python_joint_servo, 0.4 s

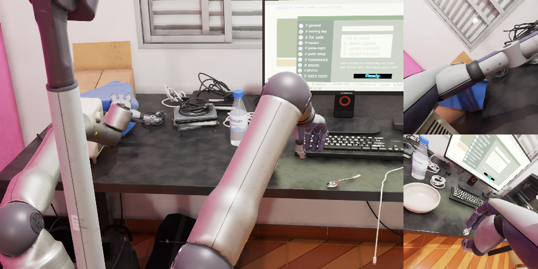R joints -1 39 96 -87 23 82, 684 -264 906, 7 -2 -100, 98 -19 7, 32, tips 17 27 137, 25 76 138, 5 76 138, -14 77 133. L joints 14 73 46 -130 28 114, 856 420 825, 43 32 -84, -77 -36 -53, 106, tips 135 -3 36, 34 -160 104, 5 -161 120, -22 -160 106. Camera -775 -554 1675, 83 35 -43, 36 -93 -5
right.servo_j([-0.017, 0.673, 1.680, -1.520, 0.398, 1.427])
right.gripper.move(0.032)
right.move_thumb(0.017, 0.027, 0.137)
right.move_index(0.025, 0.076, 0.138)
right.move_middle(0.005, 0.076, 0.138)
right.move_ring(-0.014, 0.077, 0.133)
left.servo_j([0.238, 1.277, 0.809, -2.266, 0.488, 1.996])
left.gripper.move(0.106)
left.move_thumb(0.135, -0.003, 0.036)
left.move_index(0.034, -0.160, 0.104)
left.move_middle(0.005, -0.161, 0.120)
left.move_ring(-0.022, -0.160, 0.106)

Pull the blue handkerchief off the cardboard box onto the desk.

right.move_index(0.024, 0.075, 0.138)
left.servo_j([0.239, 1.183, 0.995, -2.374, 0.543, 2.124])
left.move_thumb(0.135, -0.001, 0.034)
left.move_index(0.034, -0.160, 0.103)
left.move_middle(0.005, -0.158, 0.123)
